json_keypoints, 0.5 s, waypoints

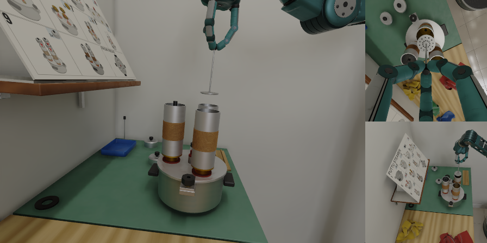R 662 33 437, 1 -2 -100, -49 87 -2, 7, tips 0 -11 152, 9 5 152, -11 7 152. Base. Camera 720 569 341, 2 -97 -22, -100 -4 7
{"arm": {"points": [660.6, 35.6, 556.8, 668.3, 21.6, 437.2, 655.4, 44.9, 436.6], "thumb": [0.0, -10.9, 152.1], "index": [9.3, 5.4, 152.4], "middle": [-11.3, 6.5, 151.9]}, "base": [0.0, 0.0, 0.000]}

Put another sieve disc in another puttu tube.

{"arm": {"points": [671.6, 119.5, 550.2, 678.6, 112.6, 430.2, 664.8, 127.1, 430.2], "thumb": [0.0, -1.4, 147.6], "index": [-4.7, -1.1, 144.4], "middle": [1.7, -1.0, 144.4]}, "base": [0.1, 0.0, 0.000]}
